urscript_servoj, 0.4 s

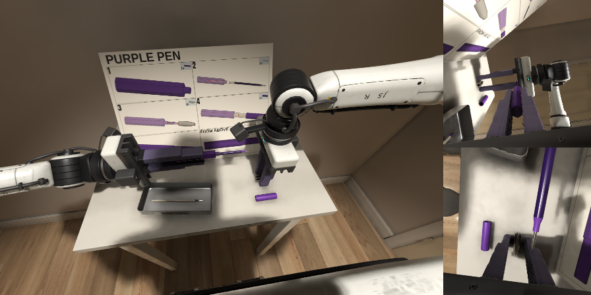R joints 99 43 -104 120 -88 80 -13, 376 -156 14, 0 0 -100, 100 -1 0, 28. L joints 85 57 -116 113 23 38 134, 379 8 131, 0 -100 0, 0 0 100, 15. Torso joints 328. Base. Head -8 50. Camera 146 -11 433, 64 -9 -77, -14 -99 0
servoj([1.7211, 0.7515, -1.8122, 2.1026, -1.5431, 1.3956, -0.2276]) # right
rq_move(199) # right
servoj([1.4914, 0.9877, -2.0316, 1.9802, 0.4054, 0.6711, 2.3411]) # left
rq_move(225) # left
set_torso([0.328])
set_base([0.000, 0.000, 0.0000])
set_head([-0.1389, 0.8737])

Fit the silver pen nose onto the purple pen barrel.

rq_move(237) # right
rq_move(238) # left
set_base([0.000, 0.000, 0.0001])
